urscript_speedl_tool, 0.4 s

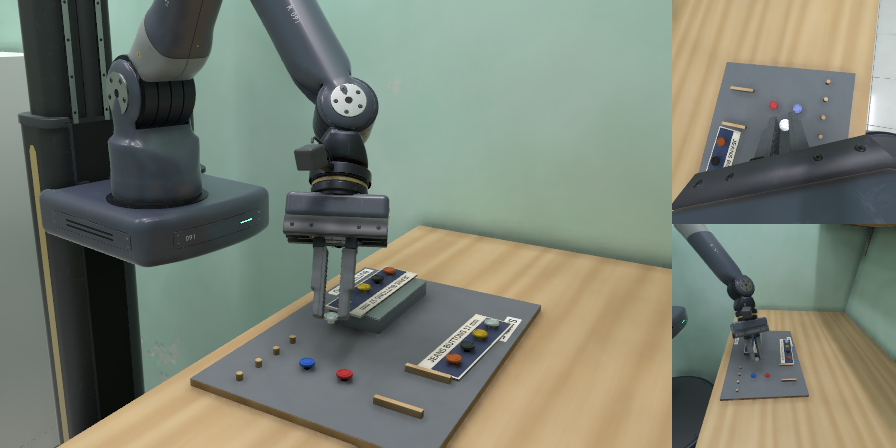R 0 286 642, -5 83 -55, -100 0 10, 15. Camera 355, 0 29 96, 100 -2 0

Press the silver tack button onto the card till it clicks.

speedl(in_tool([-0.164, -0.012, -0.109, 0.13, -0.02, -0.20]), a=5)
rq_move(255)
